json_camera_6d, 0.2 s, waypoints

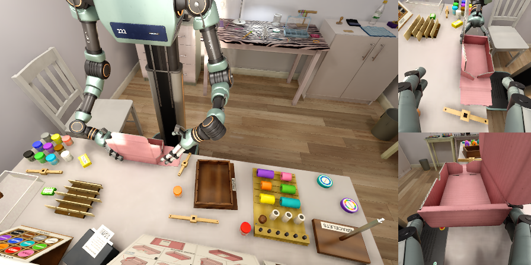R -376 74 997, 88 41 23, -16 73 -66, 120, tips 0 -68 145, 12 69 146, -12 68 147. L -124 59 834, -75 32 58, 17 -75 64, 126, tips 0 75 145, 12 -73 146, -12 -73 146. Base. Camera 817, 1 -67 -74
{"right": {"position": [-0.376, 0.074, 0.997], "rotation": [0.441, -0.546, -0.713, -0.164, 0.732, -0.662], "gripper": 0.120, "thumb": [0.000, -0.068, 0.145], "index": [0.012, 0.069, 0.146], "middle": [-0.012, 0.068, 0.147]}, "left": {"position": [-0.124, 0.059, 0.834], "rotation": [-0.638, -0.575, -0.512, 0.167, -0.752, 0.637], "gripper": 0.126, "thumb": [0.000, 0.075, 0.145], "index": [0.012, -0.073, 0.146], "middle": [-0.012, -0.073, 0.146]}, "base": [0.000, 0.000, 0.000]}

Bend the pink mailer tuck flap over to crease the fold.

{"right": {"position": [-0.378, 0.074, 0.997], "rotation": [0.440, -0.546, -0.713, -0.164, 0.731, -0.662], "gripper": 0.103, "thumb": [0.000, -0.068, 0.147], "index": [0.012, 0.066, 0.147], "middle": [-0.012, 0.066, 0.148]}, "left": {"position": [-0.132, 0.047, 0.811], "rotation": [-0.667, -0.558, -0.494, 0.166, -0.758, 0.631], "gripper": 0.115, "thumb": [0.000, 0.070, 0.145], "index": [0.012, -0.060, 0.147], "middle": [-0.012, -0.060, 0.147]}, "base": [0.000, 0.000, 0.000]}
